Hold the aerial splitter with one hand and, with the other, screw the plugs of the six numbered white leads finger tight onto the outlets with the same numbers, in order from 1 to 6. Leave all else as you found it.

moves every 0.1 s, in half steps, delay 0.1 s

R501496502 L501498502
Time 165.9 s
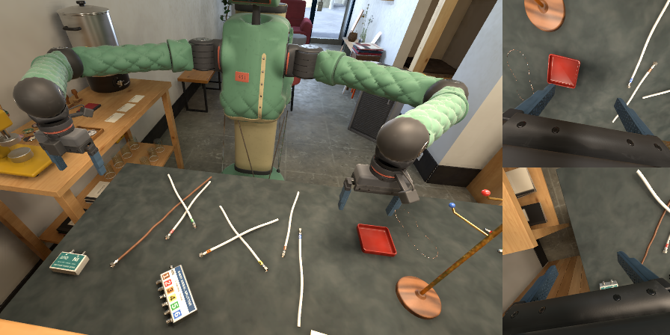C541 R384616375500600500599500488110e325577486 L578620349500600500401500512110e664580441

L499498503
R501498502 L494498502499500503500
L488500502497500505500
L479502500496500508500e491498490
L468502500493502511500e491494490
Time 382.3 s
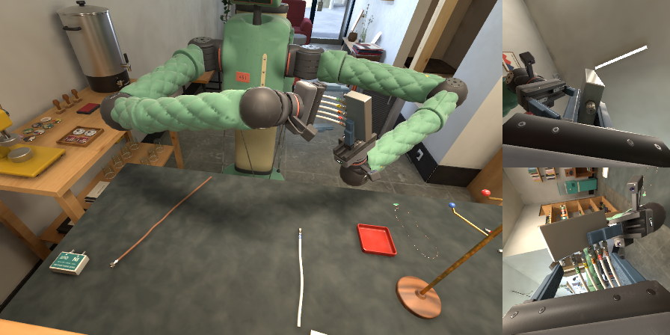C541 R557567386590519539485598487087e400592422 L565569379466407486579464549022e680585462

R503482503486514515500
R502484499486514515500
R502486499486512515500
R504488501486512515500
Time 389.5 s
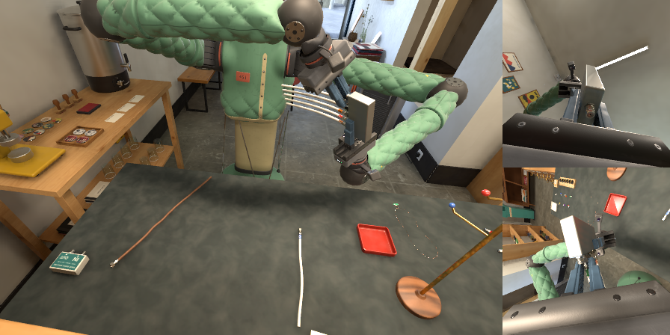C541 R560563385567574506434563459011e407529431 L565569379465407485579463549022e680585462

R501494504522502464500
R501494504521500466500
R501494502514500477500
hold
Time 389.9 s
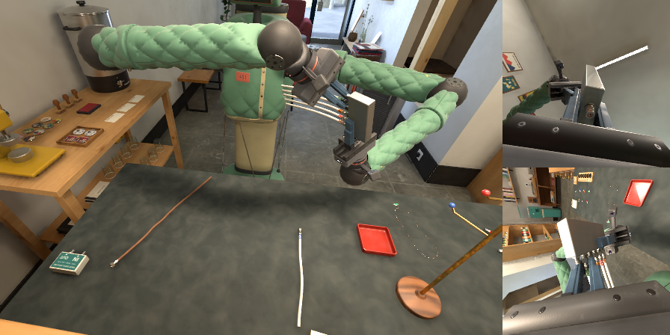C541 R560563385581557515449580469012e400547427 L565569379466407485579463549022e680585462

hold
R499496504
hold
hold
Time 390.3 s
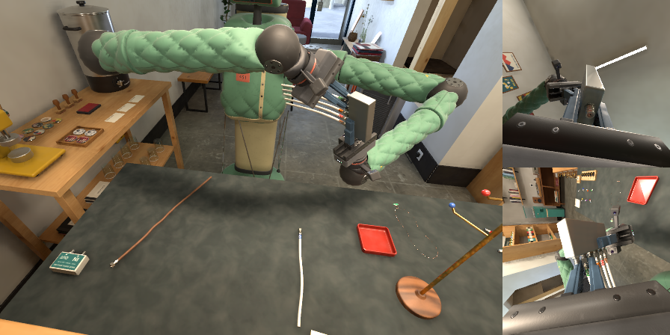C541 R560562385583554516452583471012e399550426 L565569379466407485579464549022e680585462

R499496503500500500514
R499496503
hold
hold
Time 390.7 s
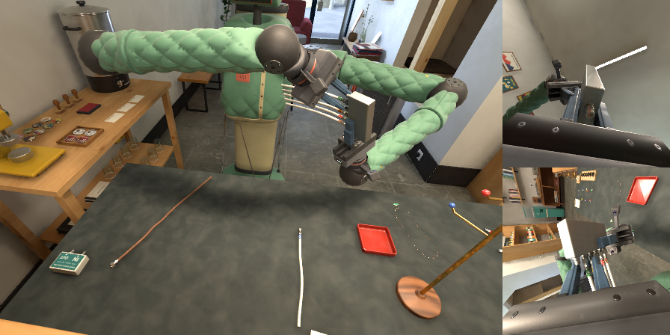C541 R560562385583554516452583471026e399550426 L565569379466407486579464549022e680585462

hold
hold
R477484499500500500496
R451472492
R424466478
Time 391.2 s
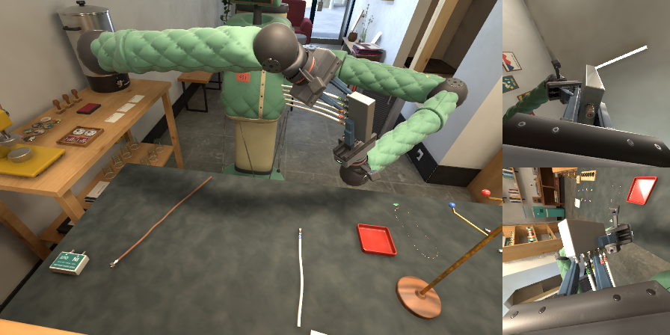C541 R557561384583554516452583471025e398550427 L565569379466407486579464549022e680585462

R411472470
R415486464496494499500
R432504465493488498500
R462522472489480497500
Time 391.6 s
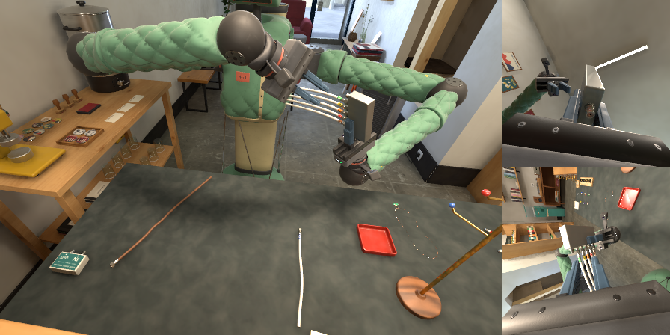C541 R541557378582554517453582468022e389552430 L565569380466407486579464549022e680585462

R483532480484472497500 L501496502
R498538488482468497500
R501540491480466498500e544544473
R501542491480464498500
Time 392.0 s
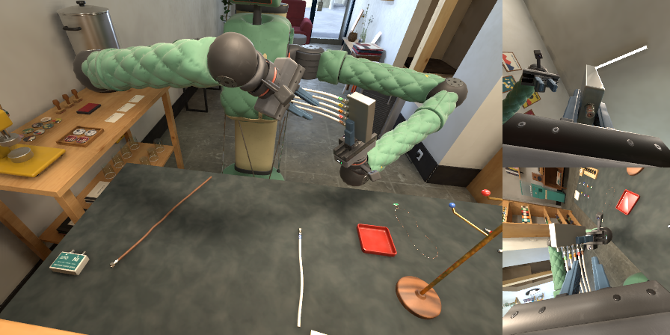C541 R538564373579555527462579451022e391562427 L566569379466407486579464549022e680585462

R499540490480464498500
R501542489480464498500
R501540489480466496500
R501540491482466495500
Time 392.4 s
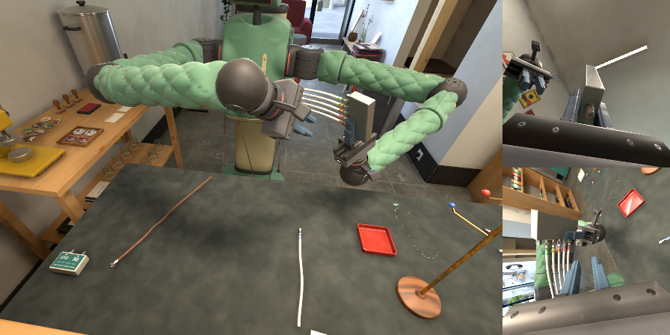C541 R538573370572558539479571433022e398569423 L565569379466407486579464549022e680585462

R501542489480466498500
R501540489480466498500 L497494503
R500542487480464498500
R498542488480464496500
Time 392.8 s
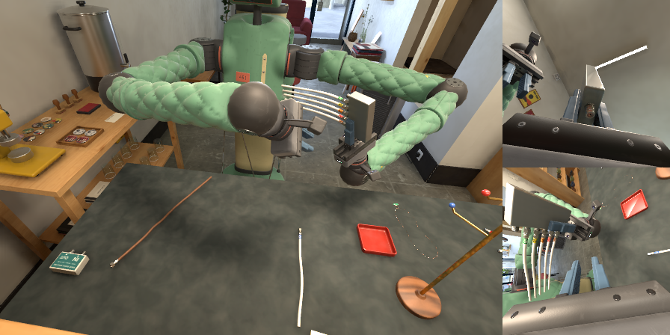C541 R539583367562562547499561421022e406575420 L565569380466407486579464549022e680585462

R501540489480466496500
R498544488480464498500
R500542487480464498500
R500542485480466498500
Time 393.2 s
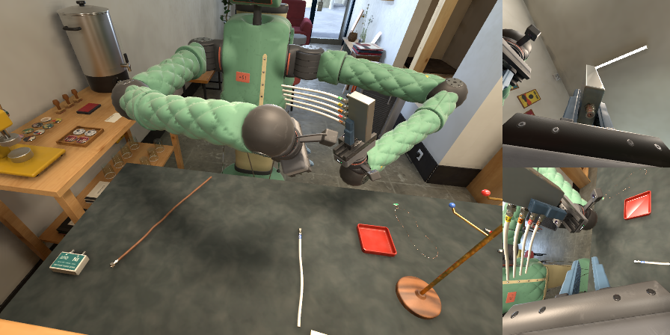C541 R539592364551568553521550416022e415579417 L565569380466407486579464549022e680585462

R500540487480466498500
R498542486480466498500
R500544485480464496500
R500544485480464496500e553504494
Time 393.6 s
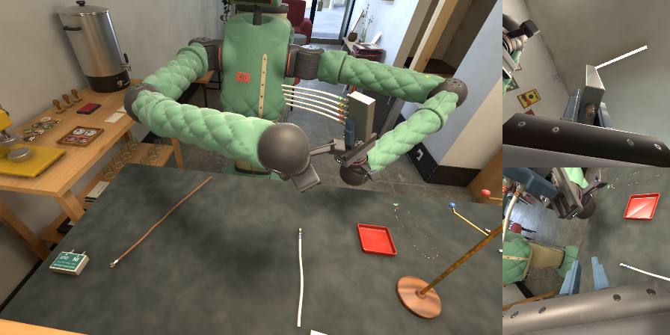C541 R539602361539574554543537418022e424581416 L565569380466407486579464549022e680585462

R501542485479464498500e553502496
R499540484479466498500
R500542485480466498500
R499542484480466496500
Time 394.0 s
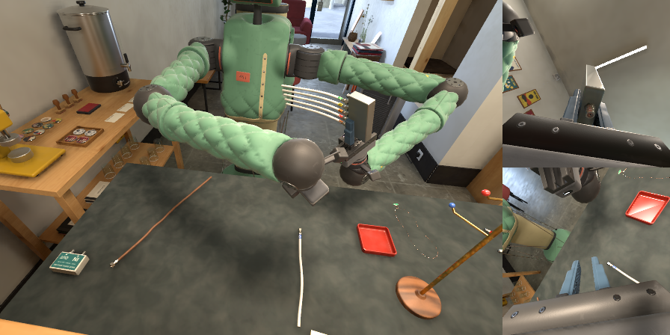C541 R539611357528581552564525427022e431581415 L565569380466407486579464549022e680585462

R499542484480464496500
R501542483480464498500
R501542483480466498500
R501540483478466497500
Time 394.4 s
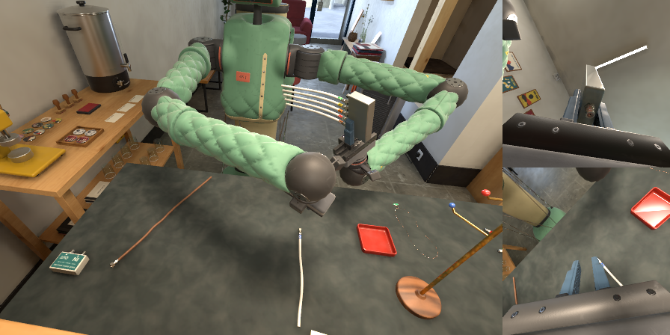C541 R540620353517587546581515443022e437583414 L565569380466407486579464549022e680585462

R501542483478464497500
R501540483480464498500
R500540481480466498500
R500542481480466496500
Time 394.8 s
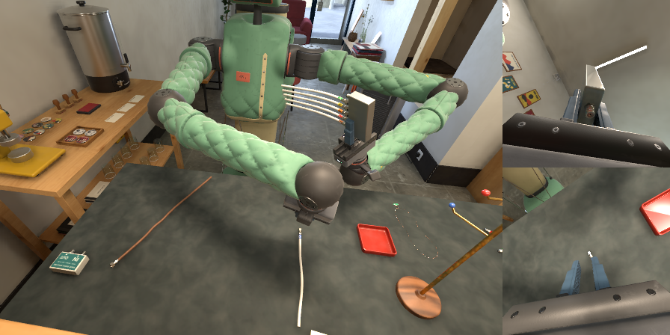C541 R540630349509593537593506463022e440584414 L565569380466407486579464549022e680585462

R502540480480466496500
R501532485482472497500
R501524489487478498500
R499512496493488498500
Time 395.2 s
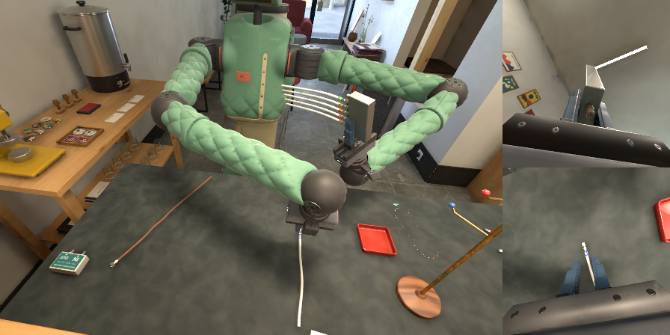C541 R541638345504597526599500484022e442585414 L565569380466407486579464549022e680585462

hold
R499496503498500501500
hold
hold
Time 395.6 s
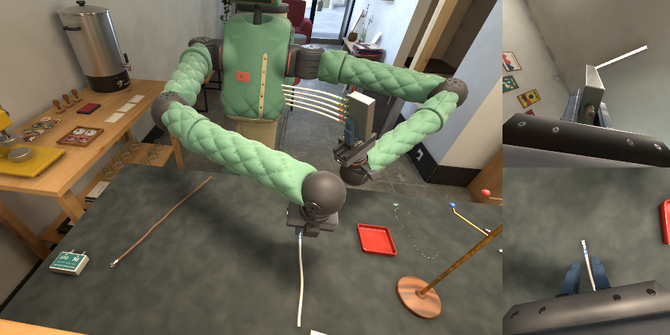C541 R541639344503597524599500488022e442586414 L565569380466407486579464549022e680585462

R499510511
R500524519
R500538525
R500542527
